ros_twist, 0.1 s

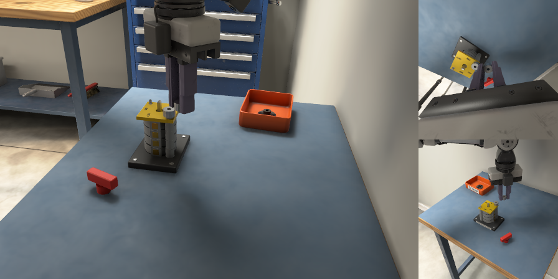R 710 -326 121, 1 0 -100, 41 -91 0, 18. Camera 627 -784 322, 23 84 -49, 97 -25 3

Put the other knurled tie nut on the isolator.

twist: {linear: {x: -0.082, y: 0.207, z: 0.015}, angular: {x: -0.01, y: -0.01, z: 1.55}}
gripper: {position: 0.000}
